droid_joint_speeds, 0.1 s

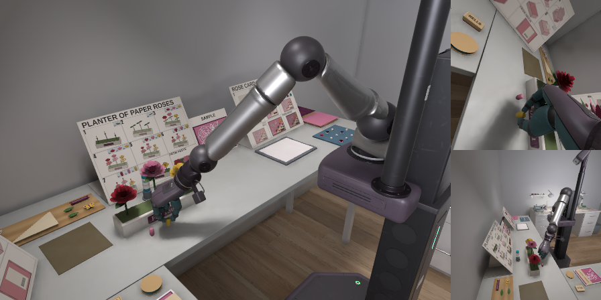R joints -73 55 -19 86 9 4 -7, 407 520 46, 21 -12 -97, 51 86 0, 4, tips 15 32 124, 16 58 125, 7 43 71, -10 41 63, -22 39 57. Torso joints 655. Base. Camera -281 906 645, 67 -60 -44, -68 -74 -2

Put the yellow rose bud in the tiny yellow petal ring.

[-0.08, -0.45, -0.11, 0.01, -0.07, 0.44, -0.03, 1.00, 0.000, 0.000, 0.000, 0.000, 0.000, 0.000, 0.000, 0.000, 0.000, 0.000, 0.000, 0.000, 0.000, 0.000, 0.000, 0.000, 0.000, 0.000, 0.00]
